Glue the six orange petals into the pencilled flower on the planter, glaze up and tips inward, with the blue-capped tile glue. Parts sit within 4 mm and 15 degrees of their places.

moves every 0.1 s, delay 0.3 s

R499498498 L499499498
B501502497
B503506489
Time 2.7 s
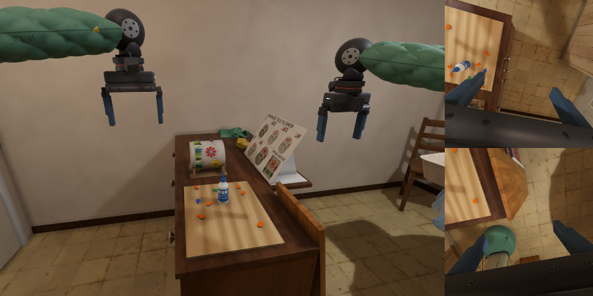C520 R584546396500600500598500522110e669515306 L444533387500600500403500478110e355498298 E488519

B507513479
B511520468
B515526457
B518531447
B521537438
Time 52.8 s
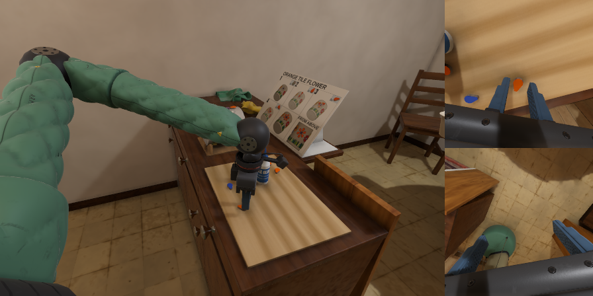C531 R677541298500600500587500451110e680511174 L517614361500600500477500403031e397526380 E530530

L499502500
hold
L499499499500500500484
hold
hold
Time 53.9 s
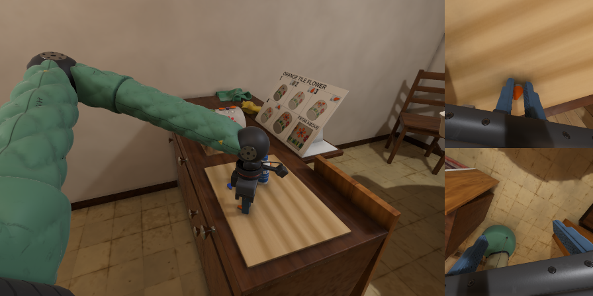C531 R677541298500600500587500451110e680511174 L517619361500600500473500404018e397528381 E530530

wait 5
L499499500
hold
hold
L498490501
L498481505500501500500e499493498
L498473521502503500500e496488495
L498471537503505501500
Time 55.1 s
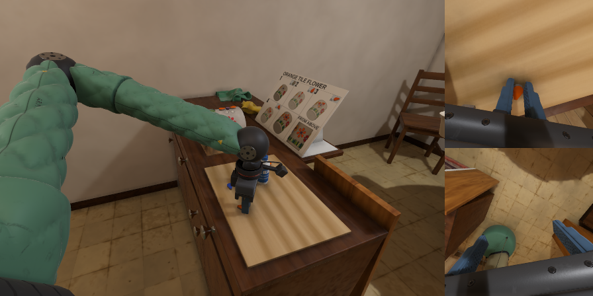C531 R677541298500600500587500451110e680511174 L517618361500600500473500404018e397528380 E530530

L497470550504506502500
L496470556505507502500
L496471558506507502500e501491498
L496472557506507503500e505490500
L497472559506507503500e508491501
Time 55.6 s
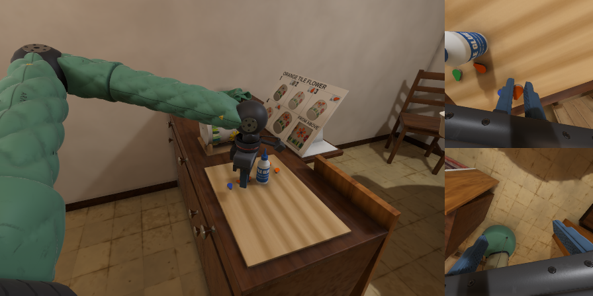C531 R677541298500600500587500451110e680511174 L516603381498600505464504407018e393523377 E530530

L496474558505507503500e509494502
L496475559505508503500e511494503
L496475561505508503500e514492504
L496478560505507503500
L496479561506507503500
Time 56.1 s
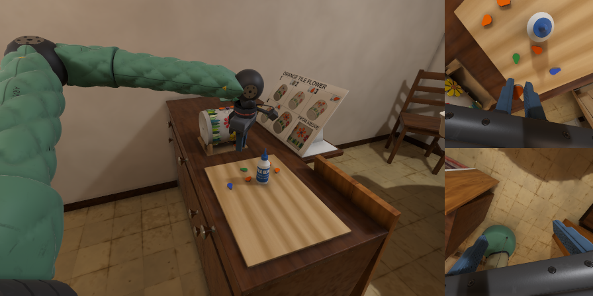C531 R677541298500600500587500451110e680511174 L514589411494599514452510413018e394519377 E530530

L496480562506507503500
L496481561506507503500e524495508
L497481558505507503500e525495508
L497485551505506503500e525497508
L497496536503504502500
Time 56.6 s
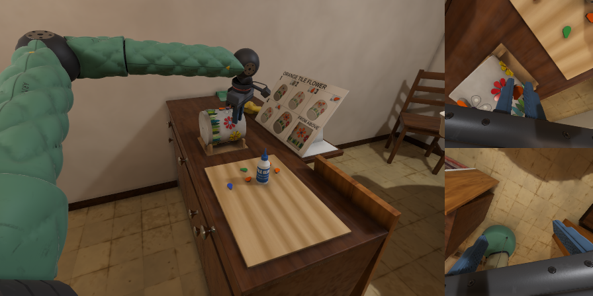C531 R677541298500600500587500451110e680511174 L512579443491597523441513420018e401516378 E530530

L497505521502502501500
L497507508
hold
hold
hold
